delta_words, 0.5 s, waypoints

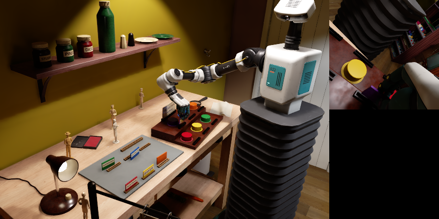R 114 694 1411, 1 99 -10, 88 -6 -47, 0, tips 16 40 124, 24 55 126, 7 55 125, -10 43 56, -22 42 51. Base. Camera 1684, 1 42 91, 100 -2 0

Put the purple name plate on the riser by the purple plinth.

R down 12 near 1 ccw 1t502511496i499495498m499495498r500500500l500500500
